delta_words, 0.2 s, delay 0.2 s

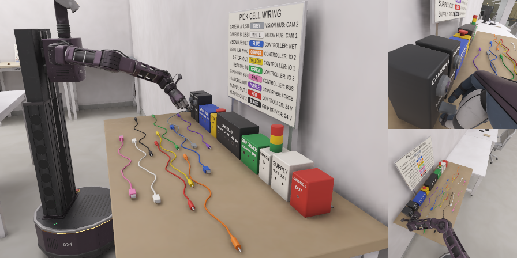R -35 367 1503, 51 85 15, 27 1 -96, 11, tips 12 23 104, 13 57 106, 6 36 59, -9 35 51, -19 34 46. Base. Camera 417, -1 30 95, 100 2 0

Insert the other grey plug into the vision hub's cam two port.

R left 32 up 36 near 11 tipaway 0 open 1t500500500i500500500m500500502r501498503l501499503 B500500500
